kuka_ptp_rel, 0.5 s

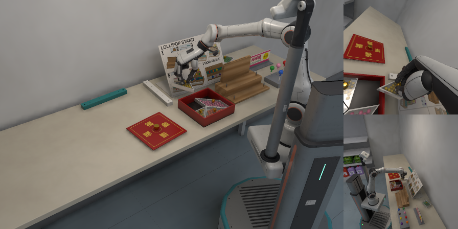R joints -44 9 100 23 55 -81, 399 490 142, 1 4 -100, 0 100 4, 4, tips 21 53 176, 33 79 178, 8 78 177, -14 61 80, -31 59 72. Torso joints 387. Base. Camera -1148 765 1045, 80 -10 -58, -12 -99 1

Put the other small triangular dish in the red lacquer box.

PTP_REL {A1 10.59, A2 -3.27, A3 5.88, A4 -1.46, A5 18.00, A6 -32.44}
GRIP(0.0)
